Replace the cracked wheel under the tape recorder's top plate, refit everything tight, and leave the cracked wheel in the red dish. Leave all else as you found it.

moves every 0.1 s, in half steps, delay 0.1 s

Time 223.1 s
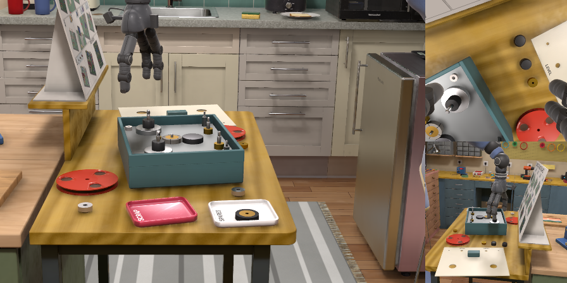C517 R456585667501600500524500597132t500422677i515576678m485576678e560456697

R475556496500480500500e452570533
R484558498e458570538
R497538498e473552535
R504514498
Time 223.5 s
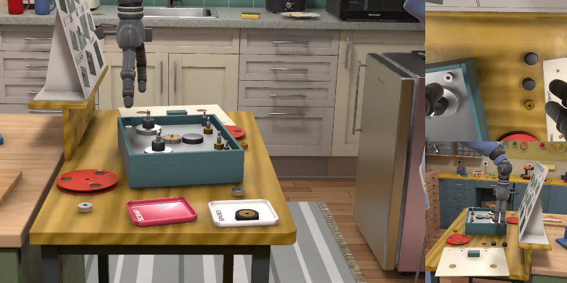C517 R452595666501600500501500600132t500422677i515576678m485576678e552467702

hold
R501496496
R501498496
hold
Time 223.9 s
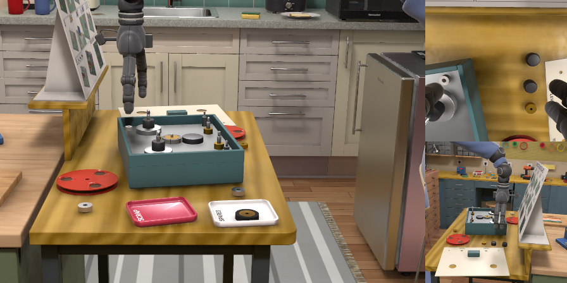C517 R453597666501600500501500600132t500422677i515576678m485576678e551470704

R501498498
R504508498e492522514
R505524496e485540529
R505530496e482546529
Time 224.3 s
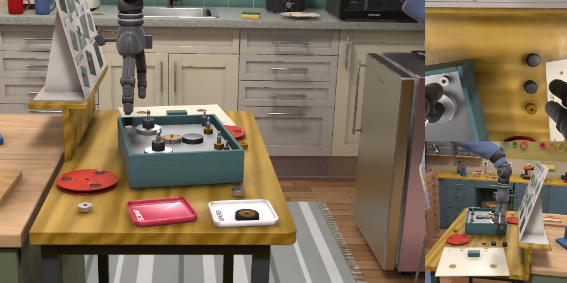C517 R452598666500600500501500600132t500422677i515576678m485576678e551471705

R502524497e483540522
R502512497
hold
hold
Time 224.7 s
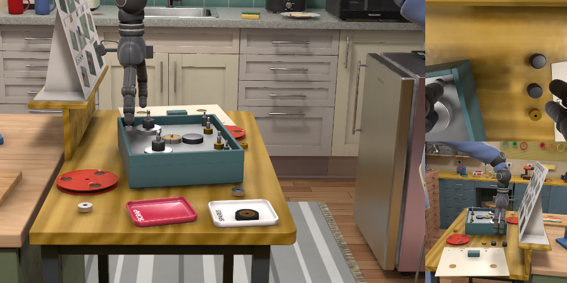C517 R453604666501600500501500600132t500422677i515576678m485576678e548478710

hold
hold
R500502497
R500506497e492524514
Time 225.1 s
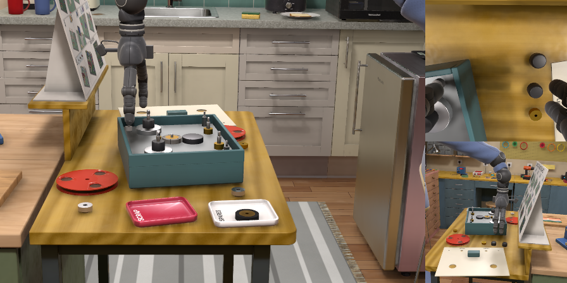C517 R453604666501600500501500600132t500422677i515576678m485576678e548478710

R501508498e491530518
R503506500e491530518
R501496498t500501500e496506499
R502496497
